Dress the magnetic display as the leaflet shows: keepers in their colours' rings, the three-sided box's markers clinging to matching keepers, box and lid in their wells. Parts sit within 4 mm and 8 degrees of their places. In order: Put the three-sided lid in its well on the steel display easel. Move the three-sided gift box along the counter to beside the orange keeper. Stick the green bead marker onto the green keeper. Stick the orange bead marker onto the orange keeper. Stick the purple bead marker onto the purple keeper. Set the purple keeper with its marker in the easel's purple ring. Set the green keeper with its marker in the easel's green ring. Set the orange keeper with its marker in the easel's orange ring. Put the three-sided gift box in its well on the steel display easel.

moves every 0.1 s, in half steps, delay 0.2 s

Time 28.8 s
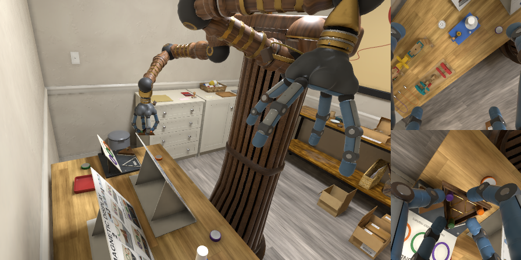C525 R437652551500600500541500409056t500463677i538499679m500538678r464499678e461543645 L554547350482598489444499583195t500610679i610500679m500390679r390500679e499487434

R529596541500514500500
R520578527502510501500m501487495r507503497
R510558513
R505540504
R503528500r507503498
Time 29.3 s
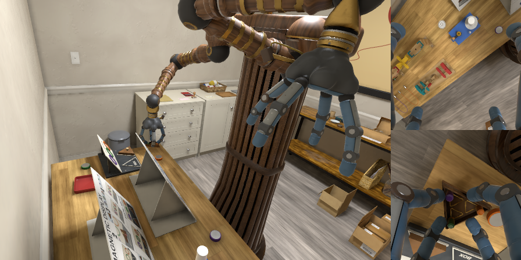C525 R445679563500600500528501404056t500463677i538499679m500538678r464499678e474560650 L554546350482598489444499583195t500610679i610500679m500390679r390500679e499487434

R502520501
R503514500
R503508500
R503504500
R503502500
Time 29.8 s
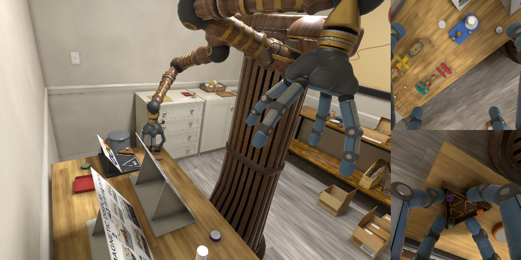C525 R445686564499600501528501404056t500463677i538499678m500538678r464499678e474563649 L554547350482598489444499583195t500610679i610500679m500390679r390500679e499487434

Ri488502496m502489496
hold
hold
Rt500502499i494501498m501494498r504502499
Rt500499500i499500500m500499500r500500501
Ri501500500m500501500r499500500
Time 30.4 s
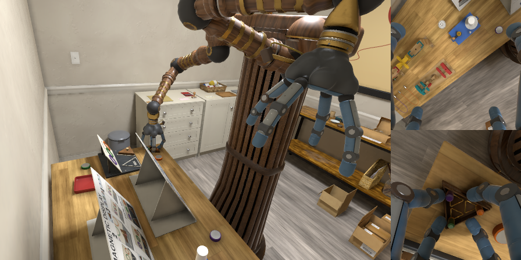C525 R445687564499600501528501404056t500463678i538499678m500538678r464499678e475564649 L554547350482598489444499583195t500610679i610500679m500390679r390500679e499487434

Rt500499500i501500500m500502500r498500500
Rt500498500i502500500m500502500r497501500
Rt500497500i503500500m500503500r497501500
Rt500491500i509501500m500509500r489501500
Rt500492501i509501500m500510500r491501500
Rt500495501i505501500m500506500
hold
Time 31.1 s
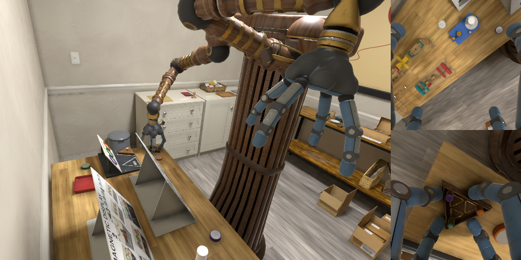C525 R445687564499600501528501404067t500457678i544499679m500543678r458500678e474564648 L554547350482598489444499583195t500610679i610500679m500390679r390500679e499487434

hold
R503496500
hold
hold
R503484500
R503462500
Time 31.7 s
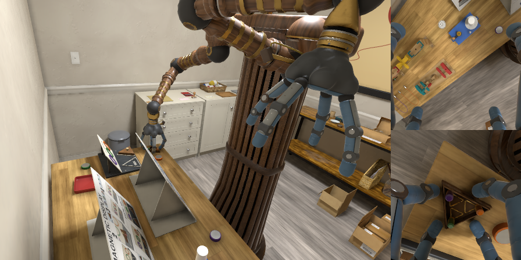C525 R445687564499600501528501404078t500452679i549500679m500549679r452500679e474564648 L554547350482598489444499583195t500610679i610500679m500390679r390500679e499487434

R503434500
R503408500
R503394500
R500390500
R495394504503500500500
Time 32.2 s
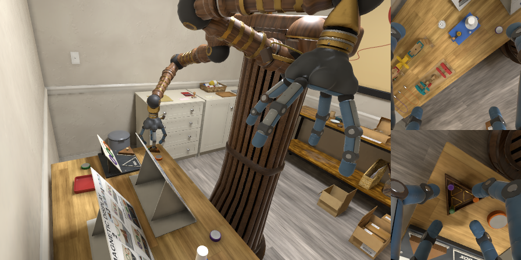C525 R445671564499600501528501404078t500452679i549500679m500549679r452500679e474552653 L554547350482598489444499583195t500610679i610500679m500390679r390500679e499487434

R488398509507500500500
R484448508512502504500
R486530502512508511500
R495582494506508512500
R511590488496502505500
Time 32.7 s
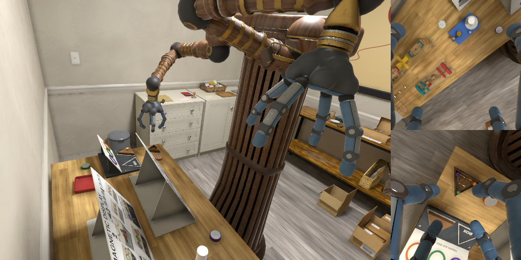C525 R442650566496600507526508404078t500452679i549500679m500549679r452500679e470542653 L554547350482598489444499583195t500610679i610500679m500390679r390500679e499487434

R520568490491498496500
R522532497487494490500
R516506499490492490500
R507498500
hold
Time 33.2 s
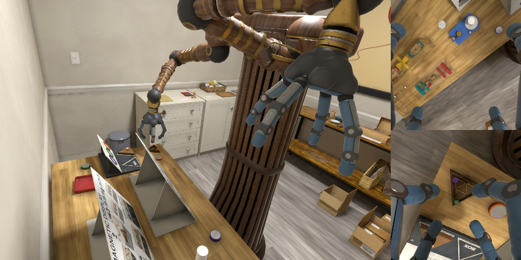C525 R445668564498600502527502404078t500452679i549500679m500549679r452500679e473550652 L554547350482598489444499583195t500610679i610500679m500390679r390500679e499487434

hold
hold
hold
hold
R504500498
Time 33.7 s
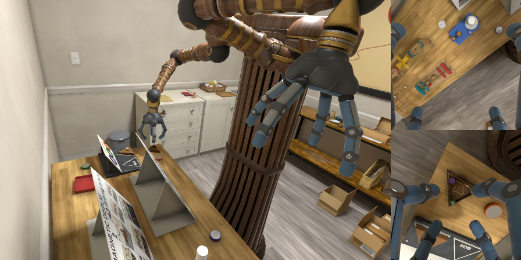C525 R445667564499600501528501404078t500452679i549500679m500549679r452500679e473550652 L554547350482598489444499583195t500610679i610500679m500390679r390500679e499487434

hold
hold
hold
Rt500497501i505500502m500503501r494500502
Rt500482505i521500504m500517505r476500505
Rt500466505i554500501m500539505r446500501
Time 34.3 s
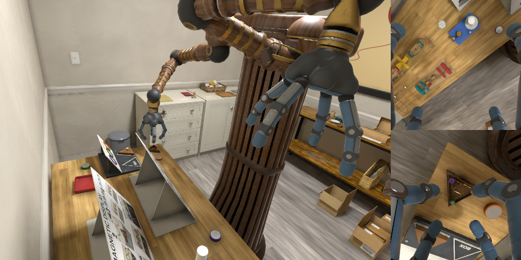C525 R445668563499600501528501404078t500451679i549500679m500549679r451500679e473550652 L554547350482598489444499583195t500610679i610500679m500390679r390500679e499487434

Rt500450499i580500484m500549500r421500484
Rt500461496i570500475m500542495r431500475
Rt500477496i541500478
Rt500490498i517500488r482500487
Rt500494498
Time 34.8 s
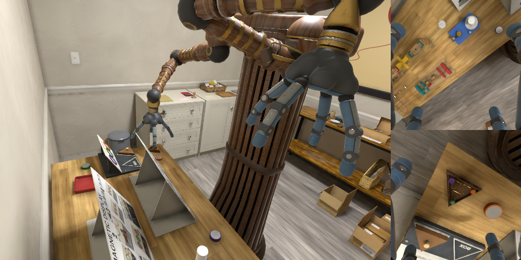C525 R445668564499600501528501404193t500394680i639500663m500607680r361500663e473550652 L554547350482598489444499583195t500610679i610500679m500390679r390500679e499487434

Ri503500498
Rt500501500
R503498500500504500500t500509500m500495500
R501498498499508502500t500514500m500489500
R501498498498514503500t500511500m500489500
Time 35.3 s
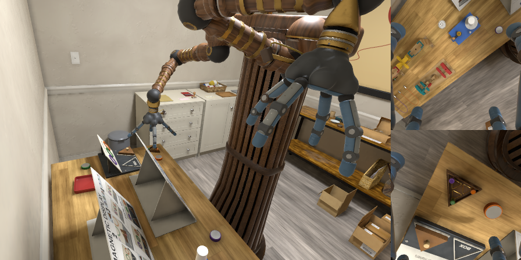C525 R445668564499600501527501404195t500390679i646500657m500609679r353500657e473550652 L554547350482598489444499583195t500610679i610500679m500390679r390500679e499487434

R501498498499520504500t500508500m500489500
R502498497499524504500t500505500m500489500
R502500497499528504500t500505500m500489500
R501500498498530503500t500506500m500489500
R500498497498530503500t500507500m500489500
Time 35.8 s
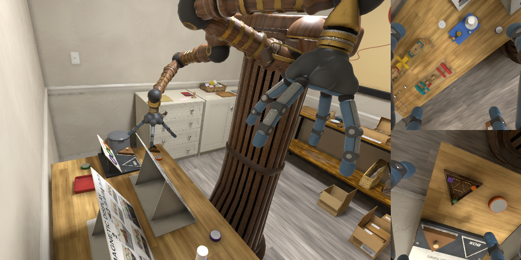C525 R445668563496600500510500401164t500407679i646500658m500591679r354500657e477554654 L554547350482598489444499583195t500610679i610500679m500390679r390500679e499487434

R500498497498530503500t500508500m500489500e508514499
R501498496498530503500t500508500m500489500e491496496
R501498498499530502500t500508500m500489500e490494497
R500498497499530502500t500508500m500489500e495504496
R501498496499530502500t500508500m500488500e490496497
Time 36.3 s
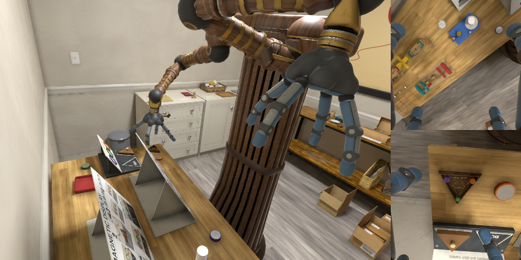C525 R444668562494600499478498402132t500420679i646500658m500572679r354500657e480558654 L554547350482598489444499583195t500610679i610500679m500390679r390500679e499487434

R502498497497530500500t500508500m500488500e491496496
R501498498497530500500t500508500m500488500
R500498497497530500500t500511500m500487500e504512498
R500498497497530500500t500512500m500487498e488496493
R500496497498530499500t500512500m500487493e485494494
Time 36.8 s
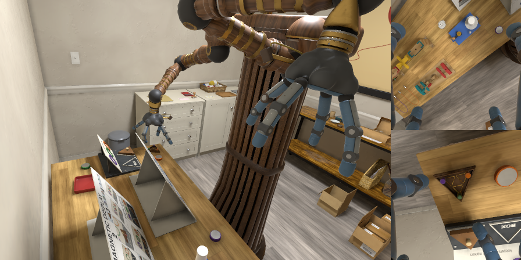C525 R443668562493600499453496412104t500432679i646500658m500556679r354500657e481559654 L554547350482598489444499583195t500610679i610500679m500390679r390500679e499487434

R500498497498530499500t500513500m500488489
R501498496498530499500t500513499m500489487
R501498498500530497500t500513493m500489491e500516493
R500498497500530497500t500512488m500489495e482494491
R498500496498530499500t500510487m500490498e483496490
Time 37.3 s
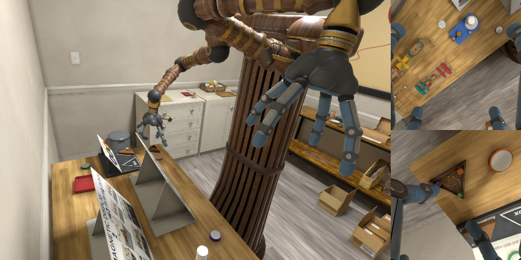C525 R443668561495600500428496431058t500455677i646500658m500534665r354500657e481562653 L554547350482598489444499583195t500610679i610500679m500390679r390500679e499487434

R498500493498530499500t500511491m500494499
R496500495500530497500t500509496m500496500
R496500495500530497500t500507498
R496506495500528497500t500505499
R495516494501528496500t500504500
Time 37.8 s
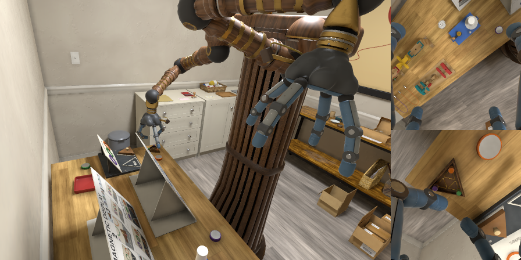C525 R441668560497600500412497452033t500471663i646500658m500524663r354500657e480564652 L554547350482598489444499583195t500610679i610500679m500390679r390500679e499487434

R495526494501524496500t500504500
R496534495500516497500t500497499i499500500m500497498r501500501
R500534497500508500500t500501500i500500499m500499500e497518488
R503526500i501500499e494510491
R503514500m500501501e498508493
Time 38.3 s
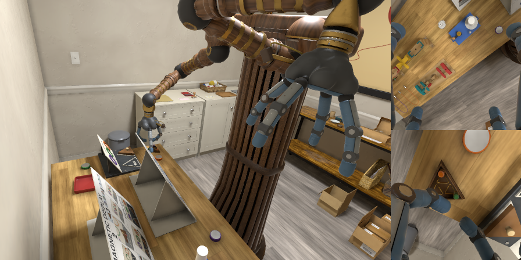C525 R440675559500600500404501472028t500474662i645500659m500522662r354500658e482572649 L554547350482598489444499583195t500610679i610500679m500390679r390500679e499487434

R503506500m500501500r500500499
R503500500
Rr498500498
hold
hold
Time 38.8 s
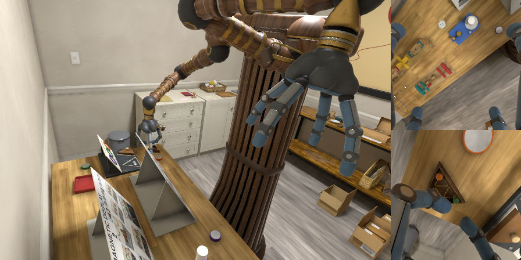C525 R440678559500600500404500472026t500477663i646500657m500523663r358500661e482574648 L554547350482598489444499583195t500610679i610500679m500390679r390500679e499487434

R503518500t500502500m500498500r497500497
R504538498t500502499i498500501m500497498r499500499
R504542498498500499500t500502500i499500500m500498500r498500498
R503532500t500501499i500500501m500498499r498500498
R502518501t500500501i502500499m500501501r497500497
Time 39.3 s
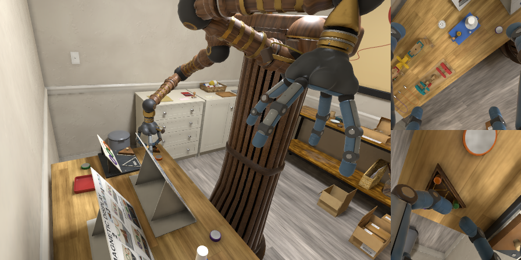C525 R440685558501600500404501472022t500479662i644500658m500521662r357500660e482577646 L554547350482598489444499583195t500610679i610500679m500390679r390500679e499487434

Rm500500501r495500496
hold
Rr497500497
Rt500503500m500497500
Rt500506500m500495500
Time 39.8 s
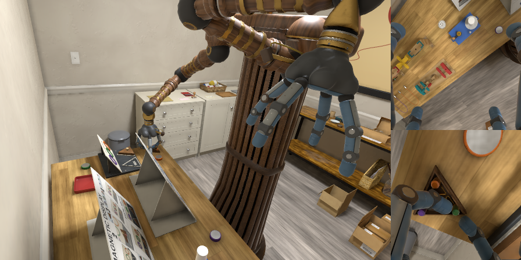C525 R440687558501600500404501472022t500479663i647500657m500521663r354500657e483578646 L554547350482598489444499583195t500610679i610500679m500390679r390500679e499487434

Rm500495500
Rt500506499m500494499
Rt500506499m500494499
Rt500505500m500495500
Rt500505500m500495500
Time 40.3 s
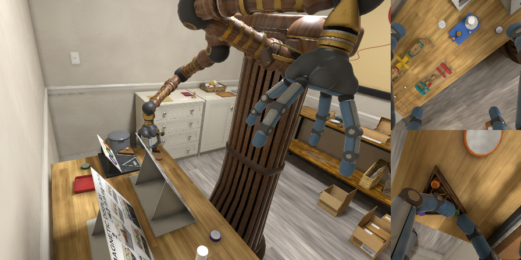C525 R440687558501600500404501472008t500486663i646500657m500514663r354500657e483578646 L554547350482598489444499583195t500610679i610500679m500390679r390500679e499487434

Rt500501498i499500501m500497497r502500501
Rt500502496i495500504m500495495r507500506
Ri493500506r508500506
Ri493500506m500496497r507500506
Rt500503498i492500506r508500506
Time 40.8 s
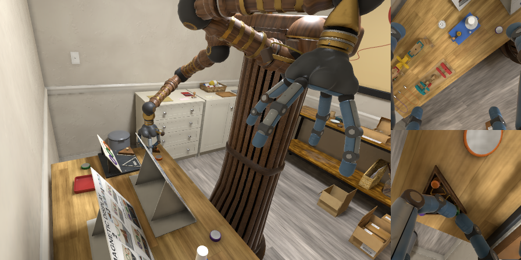C525 R440687558501600500404501472005t500488663i642500661m500512663r360500662e483578646 L554547350482598489444499583195t500610679i610500679m500390679r390500679e499487434

Ri494500504r507500505
R503492500r508500505
R501466498i495500503r507500504
R493440492i493500504r505500503
R466428472503500500500
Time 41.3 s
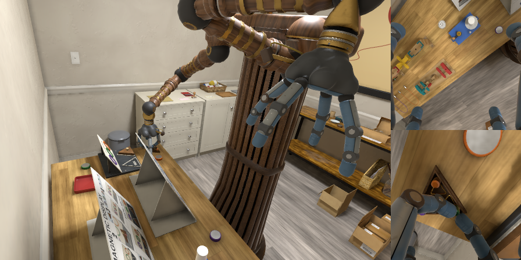C525 R440686558501600500404501472005t500488663i634500667m500512663r370500669e483578646 L554547350482598489444499583195t500610679i610500679m500390679r390500679e499487434

R437432451503502500500e425484460
R416444435e410488440
R407454428503502500500
R405456430
R407452434501500498500e419482425
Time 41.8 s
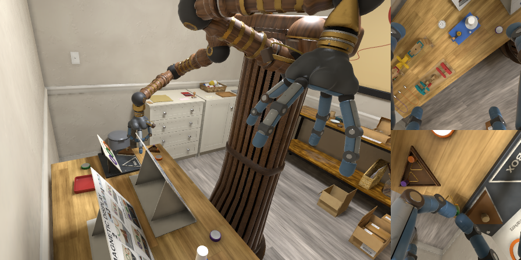C525 R425669547501600501404501473005t500488663i627500671m500512663r373500671e470573640 L554547350482598489444499583195t500610679i610500679m500390679r390500679e499487435

R410442440501500498500e420470423
R412434444504498498500e424464424
R416424452504498498500e431456429
R419416458505496496500e437450431
R418416459504496495500e439448425
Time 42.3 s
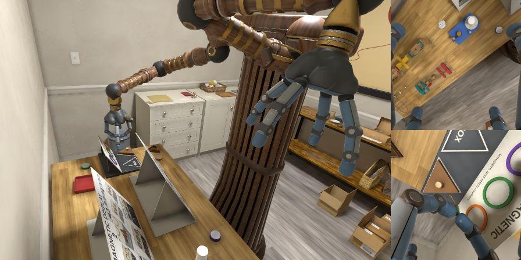C525 R399654531504600504404505473005t500488663i627500671m500512663r374500671e448567620 L554547350482598489444499583195t500610679i610500679m500390679r390500679e499487435

R416428452e444454418
R415454437499498502500e452470410
R416484425495500506500e460490400
R422520420493502510500e471506401
R433550425493502510500
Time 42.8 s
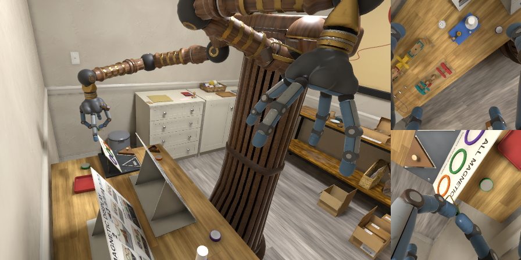C525 R375637517507600505405509471005t500488663i627500671m500512663r374500671e432555600 L554547350482598489444499583195t500610679i610500679m500390679r390500679e499487435

R451582441494502511500
R469606462
R486618482497500508500e510554443
R498616493e515552454
R503594500e514546461
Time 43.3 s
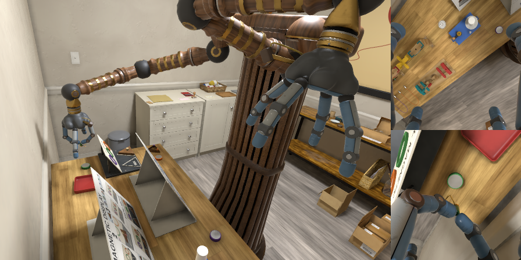C525 R360660500502600501404502472005t500488663i627500671m500512663r374500671e429564574 L554547349482598489444499583195t500610679i610500679m500390679r390500679e499487435

R505568504e511534468
R505534504
R506510502
hold
R504498501
